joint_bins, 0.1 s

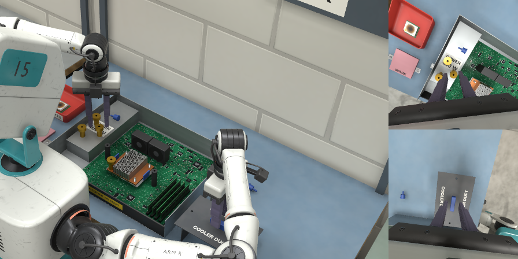R joints 134 71 -116 113 -72 100 -52, 378 -356 81, 0 0 -100, -100 -3 0, 35. L joints 127 27 -114 96 -58 82 98, 450 119 87, 0 -1 -100, 62 -78 1, 35. Torso joints 217. Base. Camera -529 -819 1265, 64 40 -66, 58 -81 7

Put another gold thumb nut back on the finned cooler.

128 128 128 128 128 128 128 69 127 128 127 129 127 126 129 69 128 128 128 128
